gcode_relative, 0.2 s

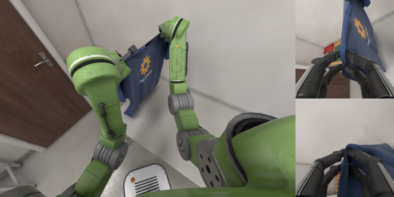R 768 -303 539, 92 -16 -36, -39 -37 -84, 0, tips 18 -2 147, 18 10 147, -18 5 147, -18 -6 145. L 499 -10 537, 85 -17 -50, -52 -48 -71, 0, tips 19 6 148, 18 -8 148, -18 -9 149, -18 6 147. Base. Head -15 52. Camera 107 -21 792, 59 -16 -79, -26 -97 0

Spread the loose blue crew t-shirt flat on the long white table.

T1 G91 G1 X-13.6 Y-13.3 Z-18.2 A-1.0 B0.5 C-0.3 S0.0
T2 G91 G1 X-14.3 Y-14.0 Z-17.9 A-1.0 B1.5 C0.2 S0.0
T2 M100 (index) 0.0 -0.9 0.5
